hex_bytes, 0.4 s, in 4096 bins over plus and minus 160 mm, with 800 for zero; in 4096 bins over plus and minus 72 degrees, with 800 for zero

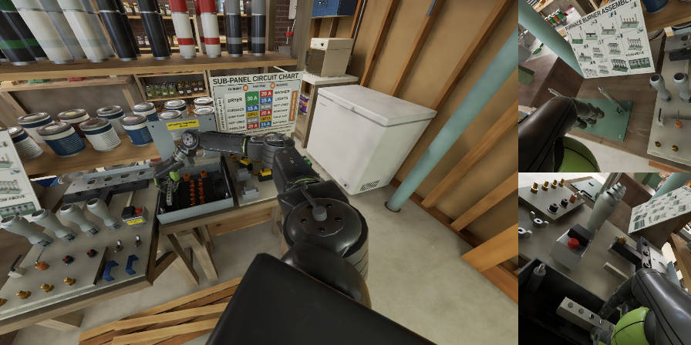R -337 471 457, -12 99 -11, -94 -14 -30, 2, tips 15 36 124, 16 60 124, 7 45 62, -10 43 56, -22 42 51. L -549 210 60, 0 100 0, 88 0 -48, 96, tips 15 12 123, 21 -106 124, 4 -106 125, -13 -107 122, -28 -104 102. Base. Head -61 40. Camera 1356, 0 64 77, 100 0 0

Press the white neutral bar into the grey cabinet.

8277FC83B80D7DA7FBFFF8008008008008008008008008008008008008008008008008047FE800800800000800800800800800800800800800800800800800800800800800800800800
